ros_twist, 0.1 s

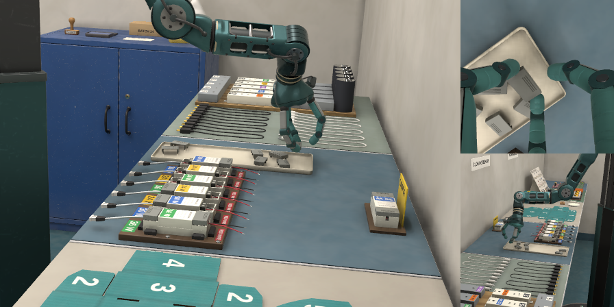R 518 -148 55, 24 -19 -95, -16 -97 15, 39, tips 0 -31 152, 19 11 150, -26 15 152. Base. Camera -401 -1351 462, 49 82 -28, 86 -50 5

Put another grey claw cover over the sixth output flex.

twist: {linear: {x: -0.143, y: -0.012, z: 0.068}, angular: {x: -0.52, y: -0.29, z: 1.29}}
gripper: {position: 0.024}
thumb: {thumb_x: 0.000, thumb_y: 0.000, thumb_z: 0.000}
index: {index_x: 0.000, index_y: 0.000, index_z: 0.000}
middle: {middle_x: 0.000, middle_y: 0.000, middle_z: 0.000}
cmd_vel: {linear: {x: 0.000, y: 0.000}, angular: {z: 0.00}}
